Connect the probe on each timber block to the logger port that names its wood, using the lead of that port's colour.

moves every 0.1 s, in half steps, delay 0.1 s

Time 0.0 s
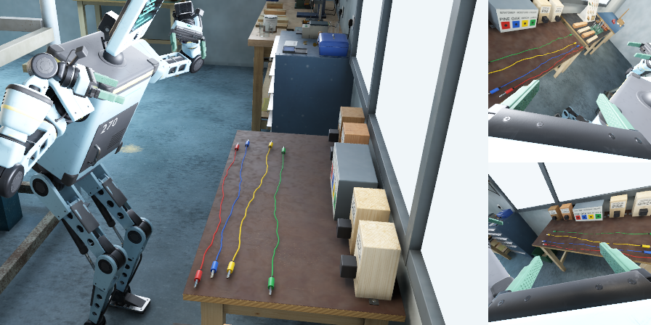C527 R413621595582543538537510408110e343661537 L451622717516556419413469461110e442653808

hold
B502498501
B507494505
B513488511
B520481516
B526476520
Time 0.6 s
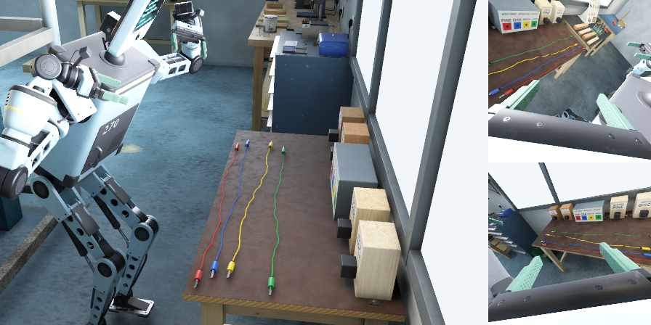C527 R417621592581543540539510409110e347661534 L453622715518556419414469459110e442653806

B530472523
B533469526
B536467528
B537467528
B536467528
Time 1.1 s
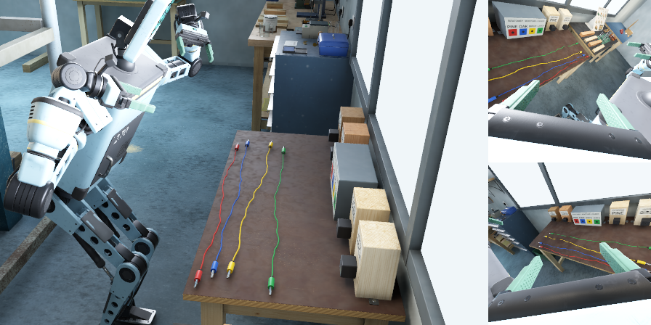C527 R438621576577543547548510413110e372660513 L461622702526556421419469451110e441653793

B535469527
B532471525
B527475521
B521480517
B516485512
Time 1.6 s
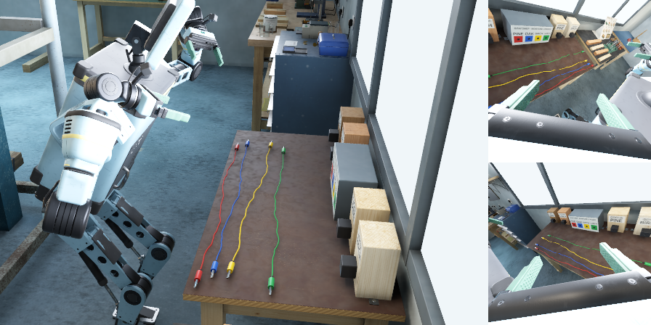C527 R460621562572543554556510418110e401661493 L471622690533556424424469444110e443653778

B510491508
hold
hold
hold
hold
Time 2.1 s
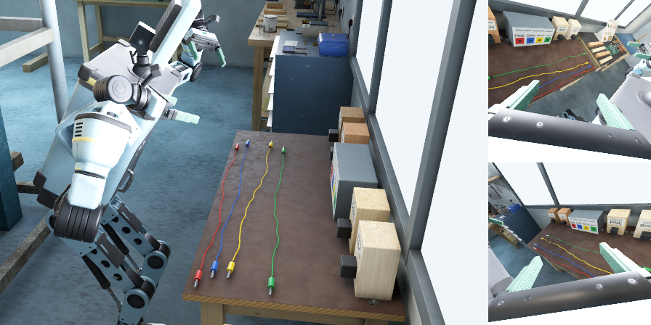C527 R464621561571543556558510419110e409661488 L473622689534556425425469442110e443652775

hold
hold
hold
R500502500500500500487 L500502502500500500487
R508510492500504502500 L509510502500496502500
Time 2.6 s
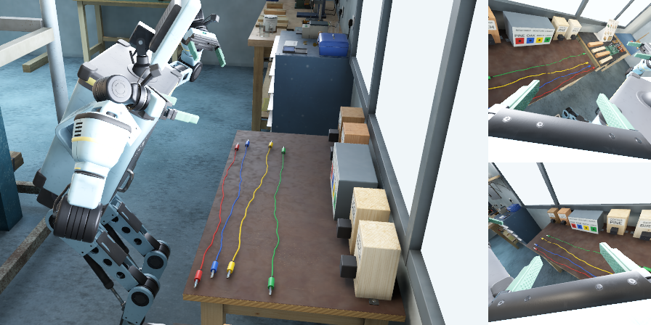C527 R464621561571543556558510419108e409661488 L473622688534556425425469442110e443653775

R521522483501510506462 L521522503500492502460
R538542471502518510500 L539538509503484503466
R555556461503526514460 L553554514503478505460
R561566453503532514468 L561562515505474505468
R562568451503534514476 L563564514505470505476
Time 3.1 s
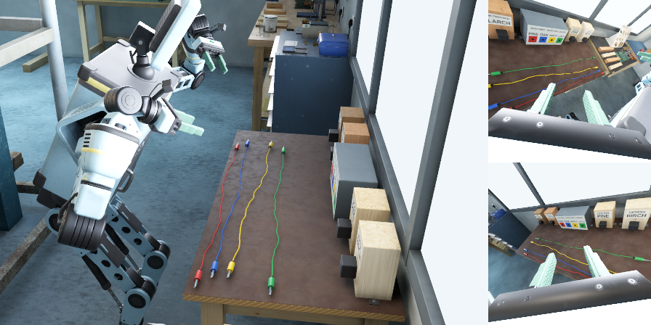C527 R474631553576548545543516411046e410667490 L483632691542559431435467432047e446660773

R560566451503536514500 L561562515505470505500
R559566451503536514500 L561562515505468505500
R555562454503536512500 L558558513505468503500
R553560455502536510500 L557556514505468503500
R552558457502536510500 L555554514505468503500
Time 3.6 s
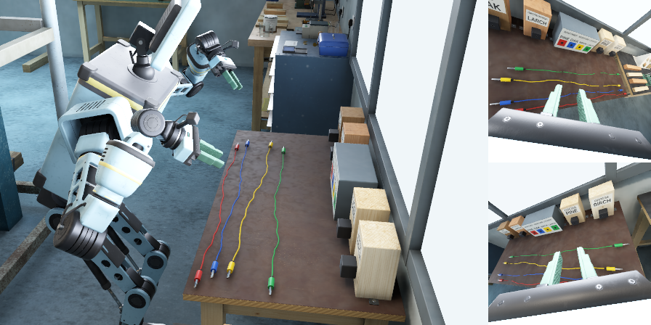C527 R490649540580556520509522403030e408674492 L500649695557564449459468414030e444668771

R550556458502538508500 L554552512503466503500e499496502
R546554459502538508500 L552550511503464503500e508490500
R545552463500536508500e512468491 L550548511505464503500e519490495
R541548466499536506500 L545544510506464501500e534502486
R539546466499538506500 L543540510506462501500
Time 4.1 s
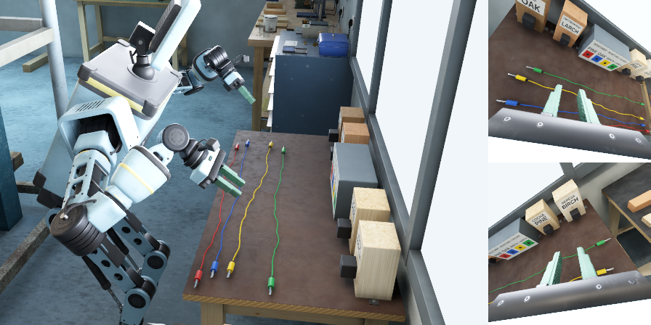C527 R503665529578563494474523406030e408669490 L514663698568568472490471405030e445667771

R534542470499536506500 L539536509505462503500
R531538474499534506500 L537534508505464503500
R528538477499534506500 L530534507507464503500
R524534480497532505500 L526530506507464503500e546504469
R521532485497532505500e548518522 L522528505507464503500e544486475
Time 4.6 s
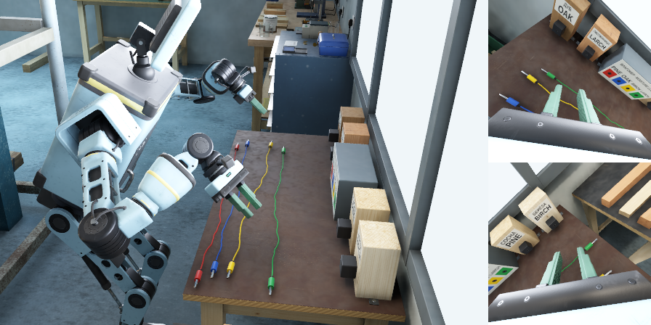C527 R512676522567567468443520420030e421674494 L524674700571571501525477406030e459674762

R519528485497530507500e545504516 L520526506507464503500e541484474
R515526486496530507500e545498516 L518526506507464504500e543484472
R514526489496530507500e542496515 L515524505507464504500e543480472
R512524491497530507500e540494515 L513522503505466505500e540466476
R510522491497528507500e537494516 L513522501505468505500e540440485
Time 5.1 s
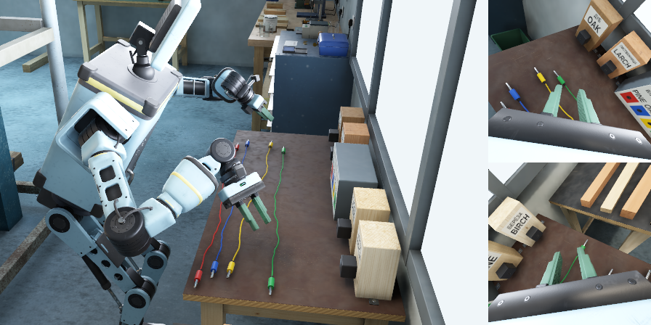C527 R516684518551569448421513440030e434676499 L529681702563572530557484419030e471670755

R508522492497528507500e536492514 L511524502506468507500e537424483
R507524494497528507500e535480510 L509526504506466507500e538426477
R509526496499528506500e536454504 L511528504504464507500e536436469
R509526494500530508500e535438502 L513530501504464507500e537450463
R506526492502530508500e536442506 L513530501504464507500e532466460
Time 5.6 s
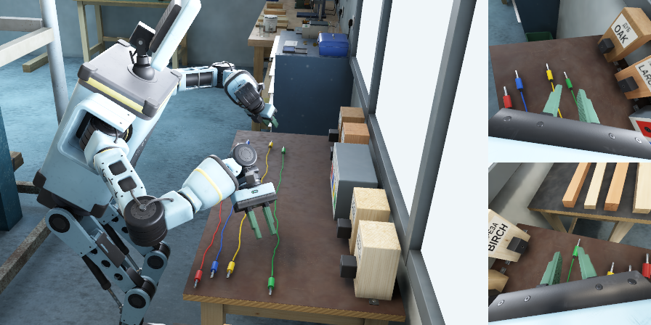C527 R519690516530570436407507464030e445670502 L533687702545573551581491442030e481652748

R507530494502530508500e536456512 L515534503502464508500e529480458
R509532494503532505500e535470519 L521538501500466508500e527488459
R509534494505532505500e534482523 L525540500500466508500e526488455
R511536493505532505500e533490525 L527542500499466506500e526486453
R513534495505530503500e531494526 L529542500497468505500e524488453
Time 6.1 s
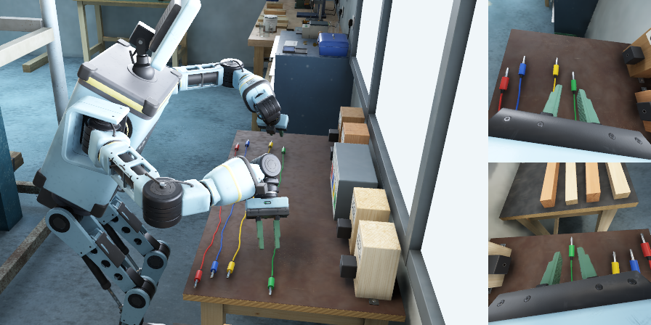C527 R521699514505573432400501494030e455659506 L538697703520574564596498472030e490646736

R509528496504524501500e525496519 L525536502497474505500e518494461
R507518496502514500500e515496513 L519522502499484502500e513496474
R504508499500506500500e508498506 L508510500500492500500e505498487
hold
L500502500
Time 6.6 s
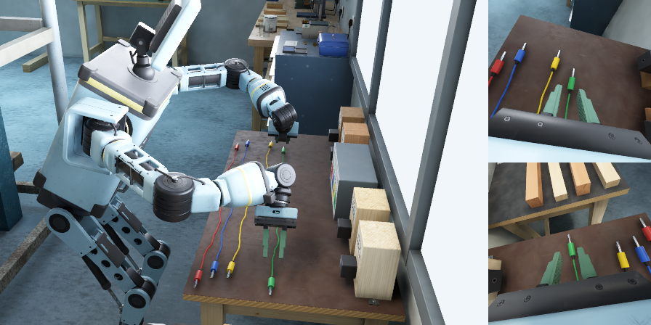C527 R523704513493574434401500510030e460658511 L543704704506575566599500490030e494644727

hold
hold
R501510494502500500500e498496499 L501508506e499496502
R499522488e497490495 L505520513498502500500e499492502
R498538482e497488495 L509536522e497500507
R499552478e495498495 L509548531
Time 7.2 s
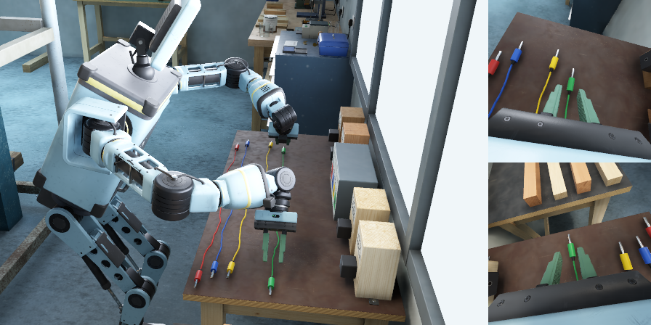C527 R523708511493575434401500510030e460657511 L544707705507576565599500489030e494643727

R499548478e495508497 L509546529
R498536484 L505536521
R499526488 L503526514
R498524490 L501522512
R499514494 L499514506
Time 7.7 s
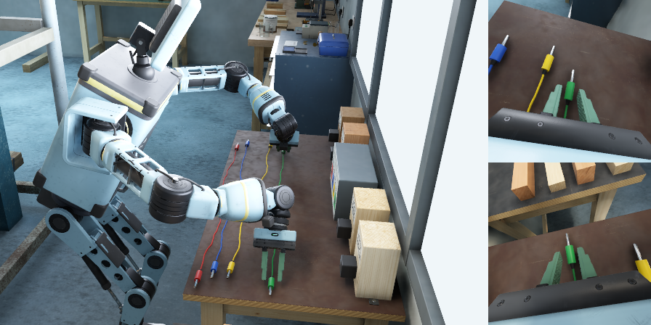C527 R523718507493575434401500510030e459658510 L546718712507576565599500489030e493648729

hold
R500500500 L500500500
R500500500500500500470 L500500500500500500470
hold
hold
hold
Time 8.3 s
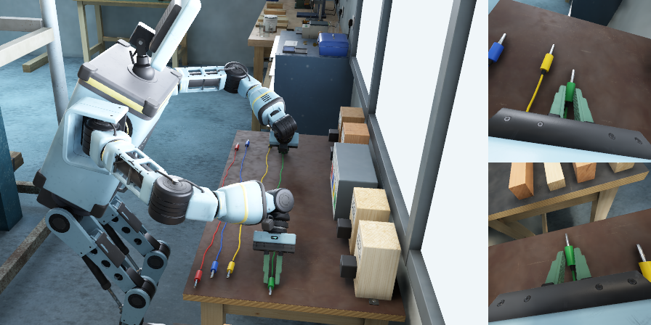C527 R523720506493575434401500510015e459659510 L546719712507576565599500489015e493649729

R502494501500498500500 L500494500500502500500
R502480501500494498500 L502480500500506500500
R504466501500490498500 L506466499500512500500
R508456508500480498500 L510458498500520500500
R516456523499470496500 L517460492500530500500
